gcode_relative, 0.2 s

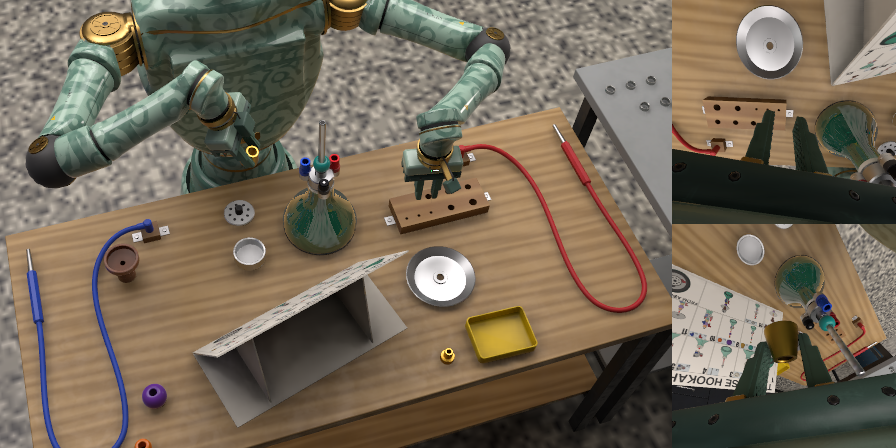R 361 -34 377, 6 37 -93, -87 48 13, 32. L 462 304 252, 0 0 -100, -18 -98 0, 22. Base. Camera 1387 -223 1719, -51 19 -84, 30 95 3

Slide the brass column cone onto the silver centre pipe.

T1 G91 G1 X-14.3 Y44.3 Z29.8 A4.7 B-3.6 C11.0 S22.5
